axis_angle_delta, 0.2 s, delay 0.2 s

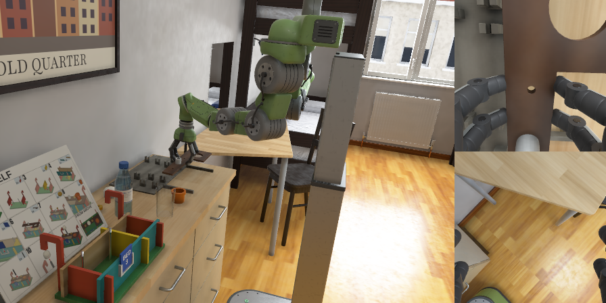R 161 -723 224, 34 -28 -90, -71 -71 -5, 126, tips 18 -74 147, 18 74 147, -18 74 147, -18 -74 147. L 499 -123 89, 5 -3 -100, -100 -1 -5, 39, tips 19 27 145, 18 -28 146, -18 -28 146, -18 27 146. Base. Camera -92 1393 686, 24 -92 -32, -96 -28 9

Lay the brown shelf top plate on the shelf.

right position: 0.0 0.0 0.0; rotation: -0.98 0.15 -0.14 0.1; thumb: 0.0 0.0 0.0; index: 0.0 0.0 0.0; middle: 0.0 0.0 0.0; ring: 0.0 0.0 0.0
left position: 2.2 7.5 6.6; rotation: -0.45 -0.89 -0.01 7.7; gripper: 2.4; thumb: 0.0 -4.1 -2.2; index: 0.0 5.6 -3.8; middle: 0.0 5.5 -3.6; ring: 0.0 -5.5 -3.7
base: 0.0 0.0 0.0
